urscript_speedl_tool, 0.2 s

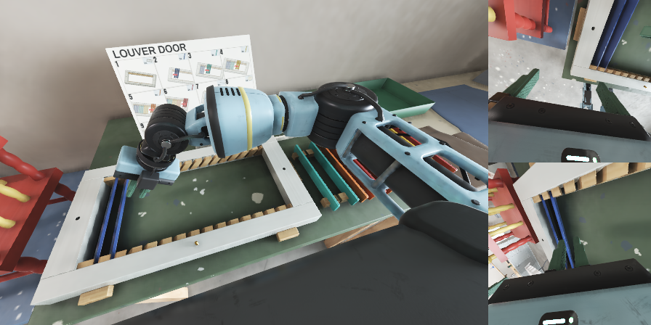R -261 351 196, -61 77 -18, 74 63 21, 16. L -396 232 30, 0 100 0, 96 0 28, 110. Base. Camera 1260, 0 77 63, 100 0 0

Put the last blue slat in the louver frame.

speedl(in_tool([-0.009, 0.194, -0.185, -0.25, 0.00, 0.01]), a=5) # right
rq_move(219) # right
speedl(in_tool([0.000, 0.000, 0.000, 0.00, 0.00, 0.00]), a=5) # left
rq_move(0) # left
set_base([0.000, 0.000, 0.00])
